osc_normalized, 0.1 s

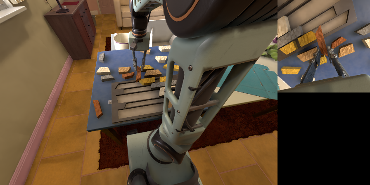R 440 39 889, 1 0 -100, 21 98 0, 25. Base. Camera -8 122 1252, 58 -10 -81, -18 -98 0

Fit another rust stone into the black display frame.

[-0.138, -0.040, -0.001, -0.003, 0.006, 0.299, 0.81, 0.000, 0.000, 0.000]
